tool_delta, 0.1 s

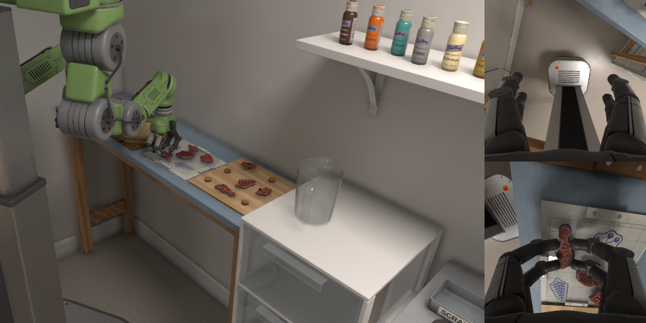R -223 762 1449, 0 100 0, 58 0 81, 13, tips 18 -14 131, 18 15 130, -18 15 131, -18 -15 131. L -472 636 1350, 0 100 0, 94 0 -33, 126, tips 18 74 147, 18 -74 147, -18 -74 147, -18 74 147. Base. Camera 784, 3 47 88, 100 -7 0

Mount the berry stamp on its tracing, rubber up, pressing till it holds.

R498501500500500500504t500497500i500503500m500502499r500498499 L500500500500500500500 B500500500
